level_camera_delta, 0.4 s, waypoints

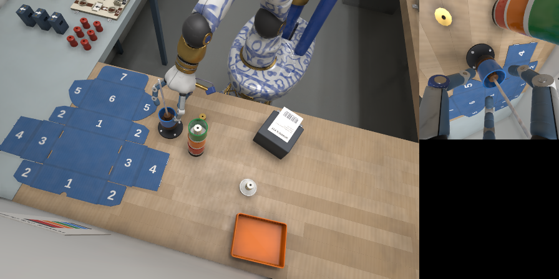R -87 606 368, -31 90 -31, -63 -44 -64, 71, tips 0 -36 146, 41 23 146, -40 23 146. Base. Camera 718, 5 92 39, 100 -5 0

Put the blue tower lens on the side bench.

R493523492500500500488t500506500i494497500m506496500
